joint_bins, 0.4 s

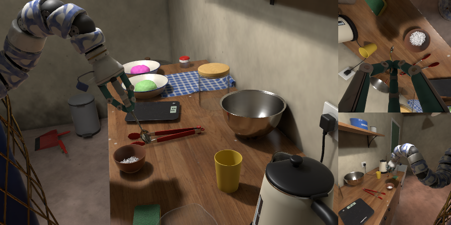R joints -62 9 -22 33 -75 -39 -130, 469 265 226, 40 12 -91, -77 58 -27, 0, tips 0 -13 145, 5 0 147, -5 0 147. Torso joints 774. Camera 1016 -288 594, -53 72 -46, 83 56 -8

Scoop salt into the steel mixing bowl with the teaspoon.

80 120 134 133 112 131 58 14 128 128 128 128 128 128 128 128 128 128
